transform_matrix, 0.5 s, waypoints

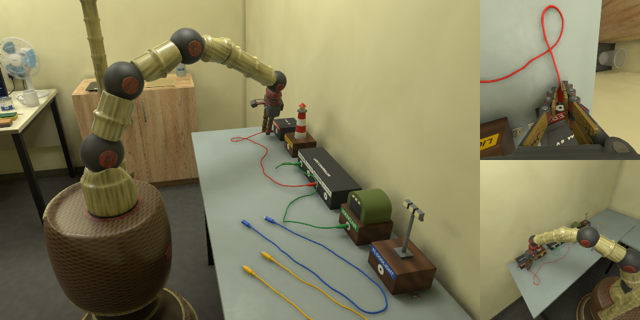R 501 593 842, -13 40 -91, -30 86 42, 10. Base. Camera 585 -881 1452, -13 88 -46, 99 14 -1
matrix: -0.946 -0.300 -0.127 0.501 -0.325 0.857 0.400 0.593 -0.011 0.420 -0.908 0.842; gripper: 0.010
base: 0.000 0.000 0.000

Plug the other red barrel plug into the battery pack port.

matrix: -0.946 -0.299 -0.123 0.517 -0.323 0.856 0.403 0.598 -0.015 0.421 -0.907 0.843; gripper: 0.000
